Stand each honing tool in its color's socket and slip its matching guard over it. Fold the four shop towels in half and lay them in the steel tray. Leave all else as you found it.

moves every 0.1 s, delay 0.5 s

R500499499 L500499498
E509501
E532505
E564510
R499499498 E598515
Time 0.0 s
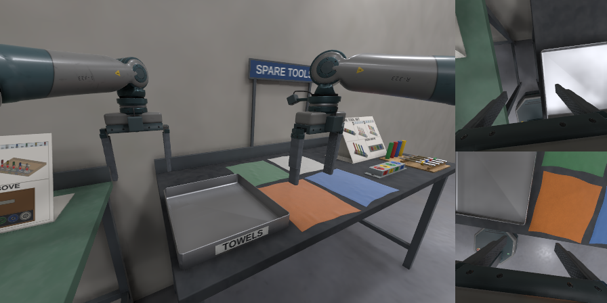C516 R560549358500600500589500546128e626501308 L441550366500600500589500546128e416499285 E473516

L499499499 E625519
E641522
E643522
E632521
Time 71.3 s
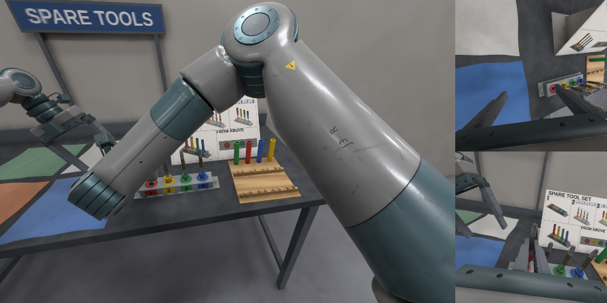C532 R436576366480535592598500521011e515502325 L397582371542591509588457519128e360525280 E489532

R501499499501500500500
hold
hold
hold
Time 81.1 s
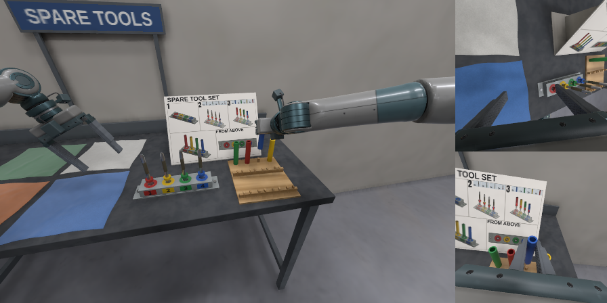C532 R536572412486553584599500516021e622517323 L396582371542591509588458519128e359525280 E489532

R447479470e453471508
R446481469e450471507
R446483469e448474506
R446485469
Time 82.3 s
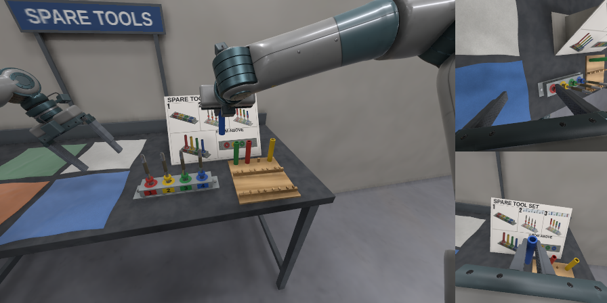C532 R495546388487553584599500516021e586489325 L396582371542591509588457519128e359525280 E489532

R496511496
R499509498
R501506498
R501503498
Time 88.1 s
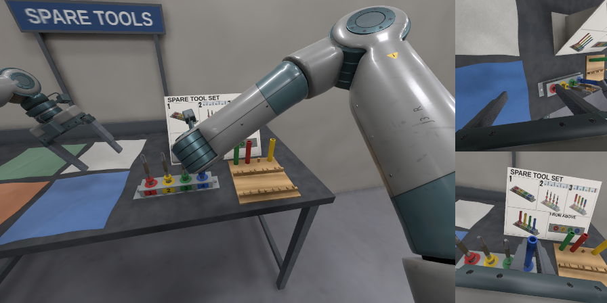C532 R478578378486553584599500516021e560501337 L397582371542590509588457519128e359525280 E489532

R501499500500500500517
hold
hold
hold
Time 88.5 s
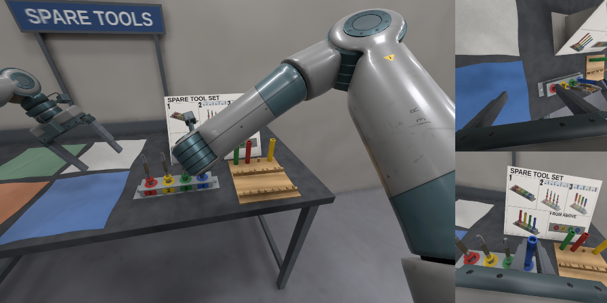C532 R478579378486553584599500516021e559501337 L397582371542590509588457519128e359525280 E489532

hold
R502497496
R503495492
R504490485
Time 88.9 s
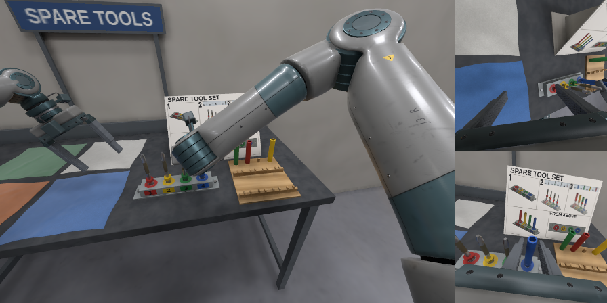C532 R478579378487553584599500516038e559501337 L397582371542590509588457519128e359525280 E489532

R505486479e500487491
R509483474
R515483473
R524487479
R532492488
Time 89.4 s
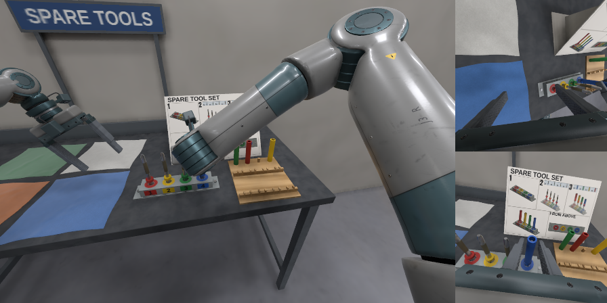C532 R478578377486553584599500516038e559501337 L397582371542590509588457519128e359525280 E489532

R541500501
R546506513e548509501
R547510525e553515503
R545513533e554520503
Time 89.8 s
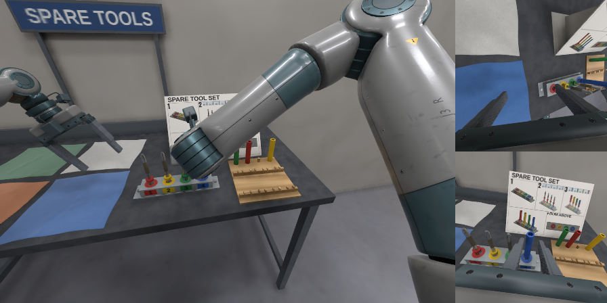C532 R481573369486553584599500516038e561495333 L397582371542590509588457519128e359525280 E489532

R541514540e551524503
R537515544
R531515544
R525515542
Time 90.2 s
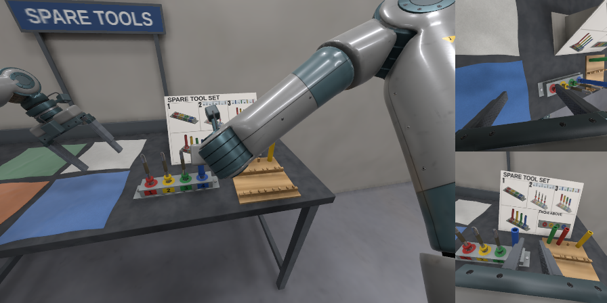C532 R494573370486553584599500516038e572495332 L397582371542590509588457519128e359525280 E489532

R518515537
R511515533
R505515529e501515508
R500515526
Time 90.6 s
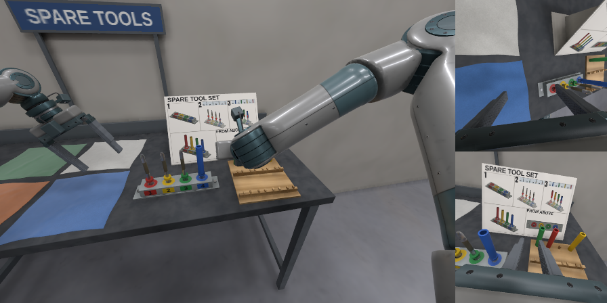C532 R507578383486553584599500516038e589502333 L396582371542590509588457519128e359525280 E489532

R497514524
R497514523
R497513520
R498510517e498518509
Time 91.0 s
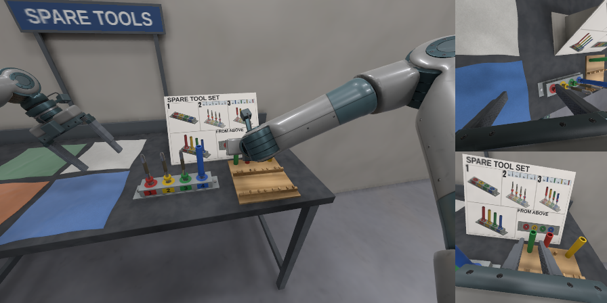C532 R512584396487553584599500516038e598509334 L396582371542591509588457519128e359525280 E489532

R498507512e501519508
R500504508e502520507
R501502504
hold
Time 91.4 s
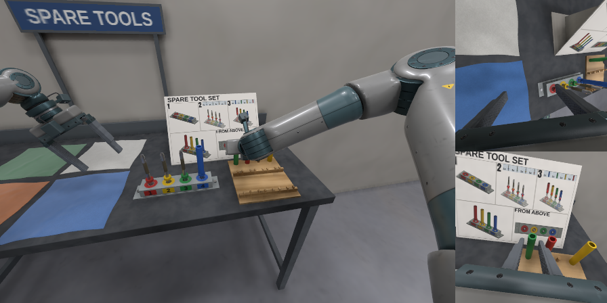C532 R511589404487553584599500516038e596514337 L396582371542591509588457519128e359525280 E489532

hold
R500499499
hold
hold
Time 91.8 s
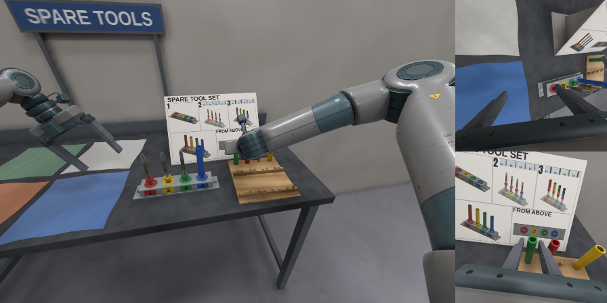C532 R511591409487553584599500516038e596519339 L396582371542591509588457519128e359525280 E489532

R500499499500500500492
hold
hold
hold
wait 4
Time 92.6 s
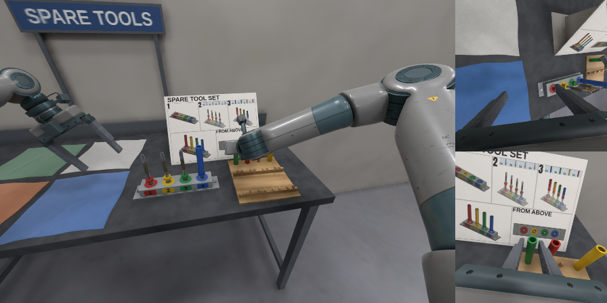C532 R511592409487553584599500516038e596520340 L396582371542591509588457519128e359525280 E489532

R501499499500500500492
hold
hold
hold
R501499499500500500490
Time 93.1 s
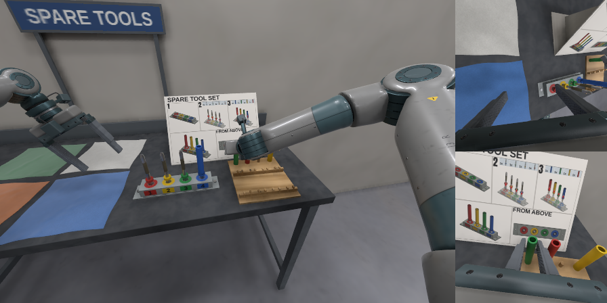C532 R511592409487553584599500516030e596520340 L396582371542591509588457519128e359525280 E489532

R501499499500500500490
R501499499500500500490
hold
hold
hold
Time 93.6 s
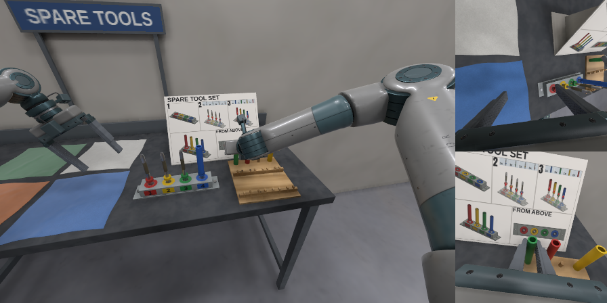C532 R511592409487553584599500516022e596520340 L396582371542591509588457519128e359525280 E489532

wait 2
R501496499
R501493499
R500488499
R500483499
R500475499
R501467499
R501459498
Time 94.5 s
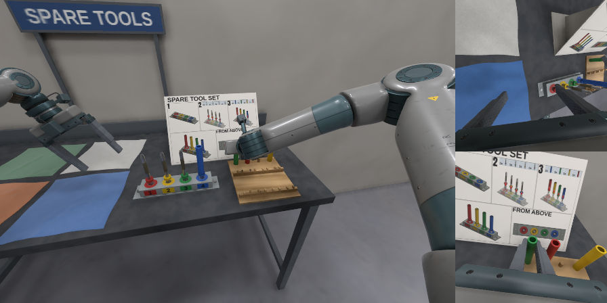C532 R511591409487553584599500516021e596520340 L396582371542591509588457519128e359525280 E489532

R502454496e503474486
R500449494e502471484
R499447491e501470482
R494447486e497471483
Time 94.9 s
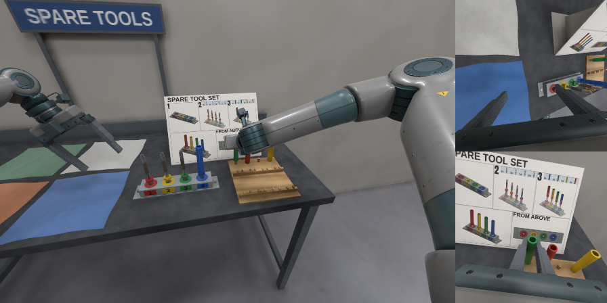C532 R511586409487553584599500516021e597517338 L396582371542591509588457519128e359525280 E489532

R489450480e493471484
R482454473e486471486
R476460468e479471488
R469467465e472473491
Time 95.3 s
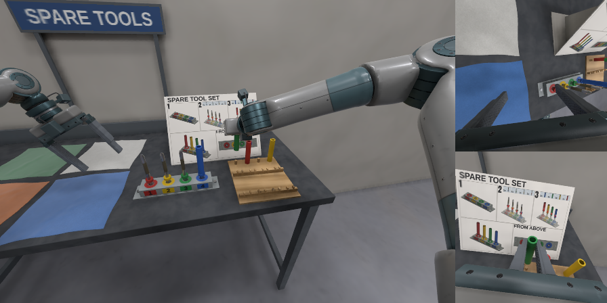C532 R511571408487553584599500516021e599509333 L396582371542591509588457519128e359525280 E489532

R464474465e466475493
R459482466e460479497
R456487469e455482498
R453493472e451486501
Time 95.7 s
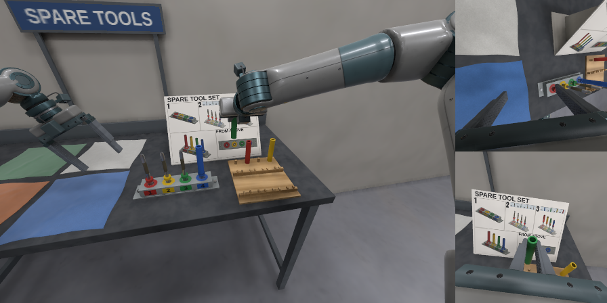C532 R506554401487553584599500516021e597499328 L396582371542591509588457519128e359525280 E489532

R451497474e448489501
R450500475e446492501
R451501476e447494500
R456503479e452497500
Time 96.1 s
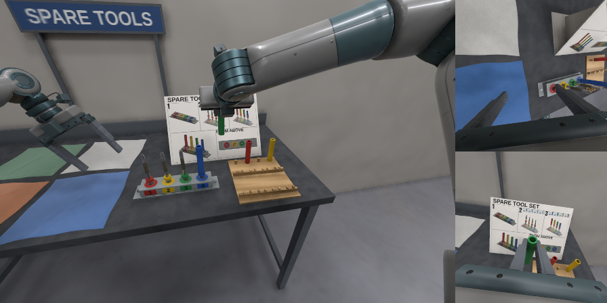C532 R494546390487553584599500516021e587490325 L396582371542591509588457519128e359525280 E489532

R462505482
R472508486
R480510490
R489511494
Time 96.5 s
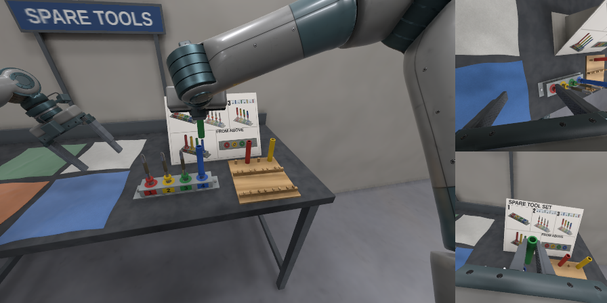C532 R478545382487553584599499516021e571485324 L396582371542591509588457519128e359525280 E489532

R495511496
R500509498
R501506499
hold
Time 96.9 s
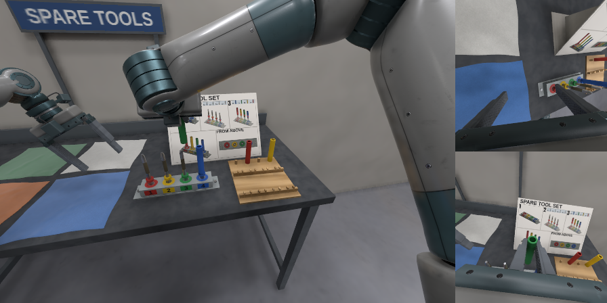C532 R465548376487553584599499516021e556484324 L397582371542590509588457519128e359525280 E489532

hold
hold
hold
R502500499
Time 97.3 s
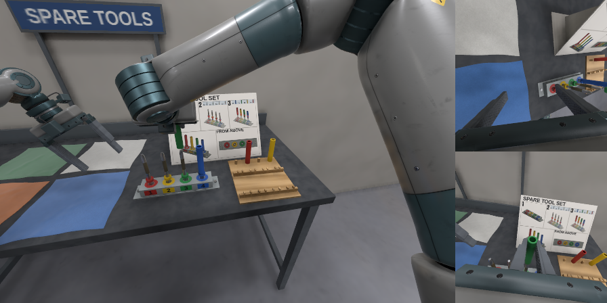C532 R463551375487553584599500516021e552485325 L397582371542590509588457519128e359525280 E489532

R502502499
R502505498
R501506499
R501507499
R501506499
R501506499
